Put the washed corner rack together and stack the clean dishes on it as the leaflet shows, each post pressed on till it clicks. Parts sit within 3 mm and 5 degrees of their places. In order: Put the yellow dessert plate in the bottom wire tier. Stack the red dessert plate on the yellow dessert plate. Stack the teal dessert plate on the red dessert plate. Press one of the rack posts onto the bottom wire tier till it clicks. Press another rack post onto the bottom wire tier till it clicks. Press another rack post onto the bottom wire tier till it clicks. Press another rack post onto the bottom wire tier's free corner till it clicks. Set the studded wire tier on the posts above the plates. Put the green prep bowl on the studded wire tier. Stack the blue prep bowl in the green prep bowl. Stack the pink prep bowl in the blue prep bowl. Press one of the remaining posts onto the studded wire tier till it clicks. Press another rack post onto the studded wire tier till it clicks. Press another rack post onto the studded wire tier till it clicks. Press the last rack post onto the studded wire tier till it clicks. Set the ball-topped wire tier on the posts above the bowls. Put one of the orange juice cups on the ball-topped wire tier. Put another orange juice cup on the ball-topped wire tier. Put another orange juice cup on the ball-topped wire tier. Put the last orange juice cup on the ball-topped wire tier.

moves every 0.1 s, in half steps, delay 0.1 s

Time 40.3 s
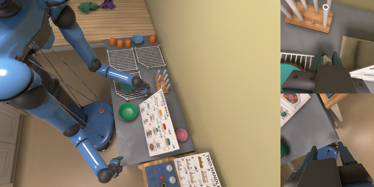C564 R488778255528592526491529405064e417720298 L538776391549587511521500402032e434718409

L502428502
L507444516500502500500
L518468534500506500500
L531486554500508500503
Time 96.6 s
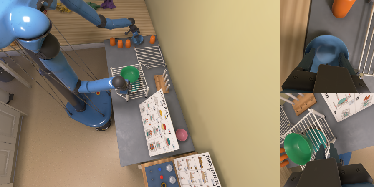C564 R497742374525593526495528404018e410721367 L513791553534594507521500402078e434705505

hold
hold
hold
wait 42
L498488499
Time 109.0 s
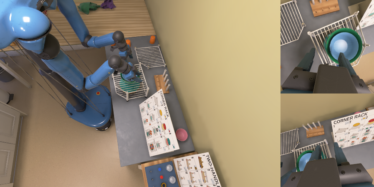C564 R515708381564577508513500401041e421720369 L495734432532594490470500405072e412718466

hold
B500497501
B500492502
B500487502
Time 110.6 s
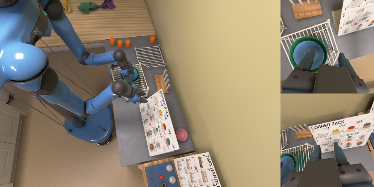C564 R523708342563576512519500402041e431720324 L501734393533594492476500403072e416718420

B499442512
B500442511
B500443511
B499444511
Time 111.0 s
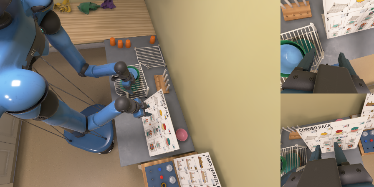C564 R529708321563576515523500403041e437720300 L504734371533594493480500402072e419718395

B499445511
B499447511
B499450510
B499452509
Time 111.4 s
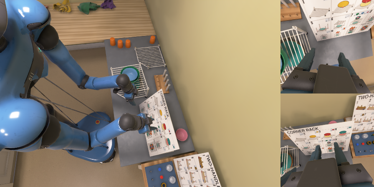C564 R535708302562576517526500403041e444720278 L509734351534594494483500401072e422718372

B500455509
B500460508
B499464507
B499468506
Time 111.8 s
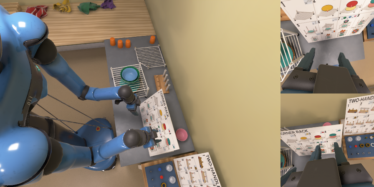C564 R541708286562576519529500404041e450720260 L513734334534594495486500401072e426718353

B500473505
B500479504
B500484504
B500489502
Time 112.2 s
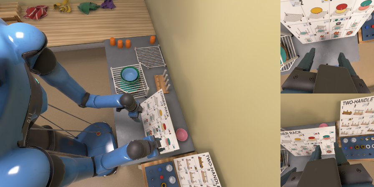C564 R544708276561576520530500405041e454720249 L516734324534594496487500401072e429718342

B500494501
hold
hold
B500499500
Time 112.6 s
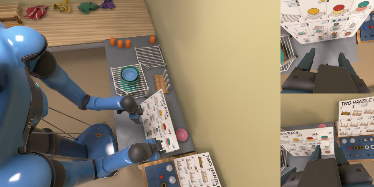C564 R546708274561577520531500405041e456720246 L517734322534594496488500401072e429718339

B500497501
B499496501
B499495500
B500494501
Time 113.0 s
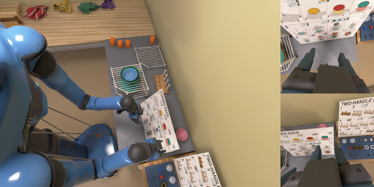C564 R545708274561576520531500405041e456720245 L517734321534594496488500401072e429718338

B500494502
B500494501
B500493501
B500492502
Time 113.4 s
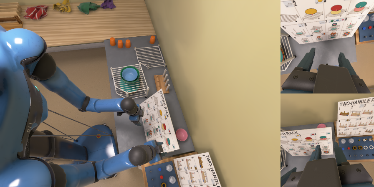C564 R546708272561576520531500405041e457720242 L518734319534594496488500401072e430718336

B500491502
B500491502
B500490502
B500490502
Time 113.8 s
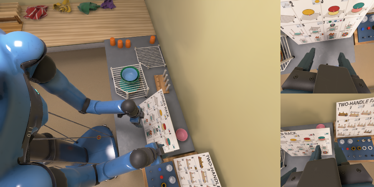C564 R548708269561576521532500405041e458720239 L519734316534594496489500401072e431718332

B500490502
B499490502
B499489502
B500489502
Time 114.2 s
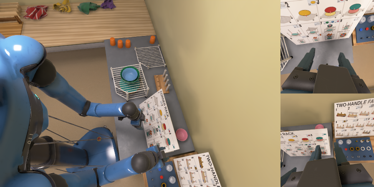C564 R549708265561577521532500405041e460720235 L520734312534594496490500401072e432718328

B500490502
B500490502
B500490502
B500490502
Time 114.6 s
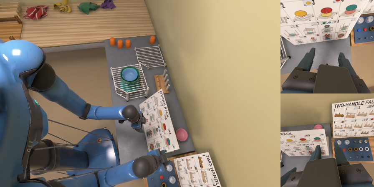C564 R550708262561576521533500406041e461720231 L521734308534594497490500400072e433718323

B500491502
B500491501
B500492501
B499492502
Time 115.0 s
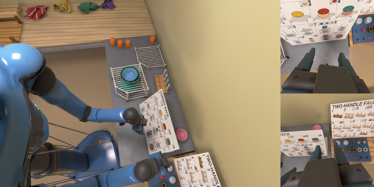C564 R552708259561576522533500406041e463720227 L522734305534594497491500400072e434718320

B499493502
B500493501
B500494501
B500495501
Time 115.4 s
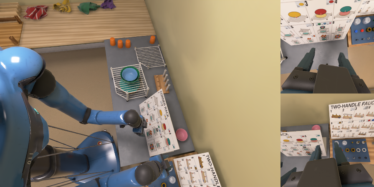C564 R553708256561576522534500406041e464720224 L523734302534594497491500400072e435718317

B500496501
B500497501
B500498500
hold
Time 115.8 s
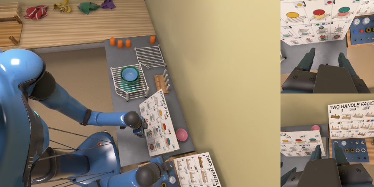C564 R554708255560576522534500406041e465720223 L523734301534594497492500400072e435718315

hold
hold
hold
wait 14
B499498500
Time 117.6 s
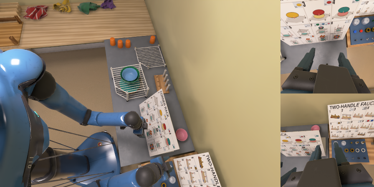C564 R554708254561576522534500406041e465720222 L523734301534594497492500400072e435718315

B495490500
B491480500
B487472500
B484467500
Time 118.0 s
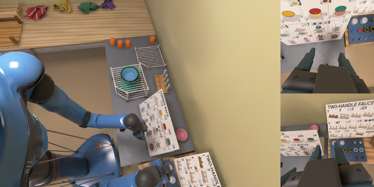C564 R553708249561577522534500406041e464720217 L523734296534594496492499400072e435718310

B482464499
B483466499
B486471500
B490479500
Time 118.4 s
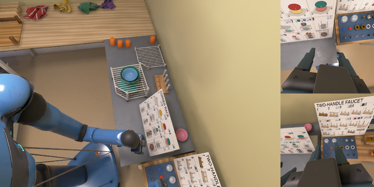C564 R551708229561576522534501406041e462720200 L521733276534594497491500400072e433718293

B495488500
B498495502
B500495508
B500490517
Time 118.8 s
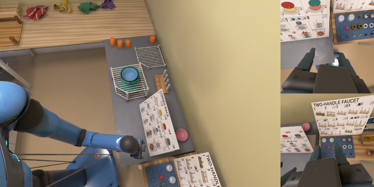C564 R551708226560576522535500406041e462720194 L520734272534594497492500400072e432718286

B499483526
B498477534
B498471542
B499466550
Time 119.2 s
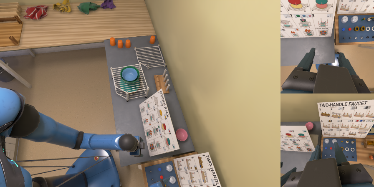C564 R553708231558576528543500410041e467720191 L519734274534594500501500400072e430718281

B499463558
B499460564
B499456569
B500453573
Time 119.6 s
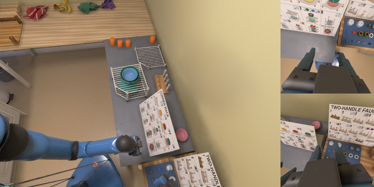C564 R557708241552576538559500419041e479720186 L515734277534594506520500402072e427718268

B500451576
B499449578
B499449578
B500449578
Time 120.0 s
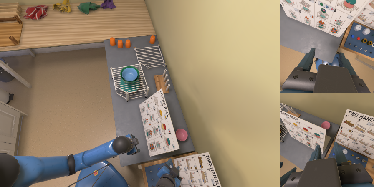C564 R559708255542576549576500435041e496720183 L510734280531594514542500409072e426718251

B500450577
B499452575
B499454571
B499457567
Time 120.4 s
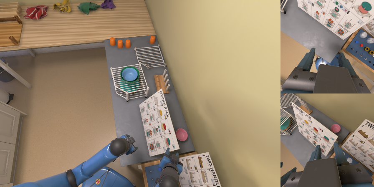C564 R558708269529577558589500455041e514720184 L504734282527594521562500422072e430718233

B499461561
B499465554
B499469547
B499475540
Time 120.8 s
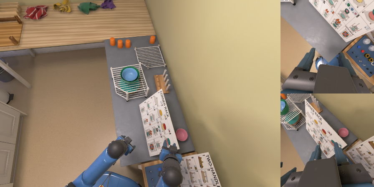C564 R555708279518576562596500472041e527720188 L500734282522594526576500435072e436718220

B499480531
B499486522
B499492513
hold
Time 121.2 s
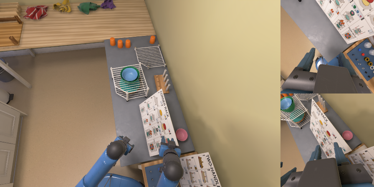C564 R553708284512577563598500481041e534720192 L498734282520594528581500441072e440718214

hold
hold
hold
hold
